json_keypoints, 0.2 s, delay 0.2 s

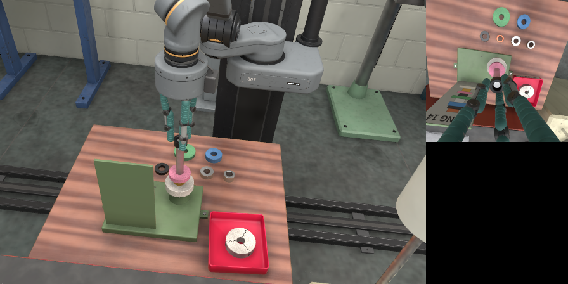R 527 -194 948, 0 1 -100, -78 63 1, 28. Base. Camera 1136 -118 1499, -74 0 -67, -7 99 8
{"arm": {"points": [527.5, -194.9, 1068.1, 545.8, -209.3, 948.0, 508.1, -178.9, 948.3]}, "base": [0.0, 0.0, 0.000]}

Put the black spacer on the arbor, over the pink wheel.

{"arm": {"points": [527.6, -195.1, 1053.4, 543.7, -207.7, 933.2, 510.6, -181.0, 933.5]}}
